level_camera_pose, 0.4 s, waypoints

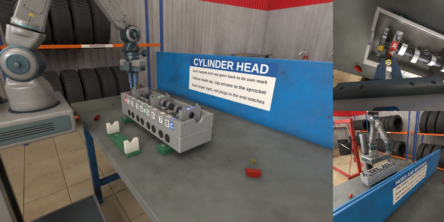R -152 191 866, 1 100 0, 87 -1 -50, 12. Base. Camera 1156, 0 34 94, 100 1 0
R462548466501600500587499450012 B500500500

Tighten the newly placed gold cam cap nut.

R462548466501600500507500400000
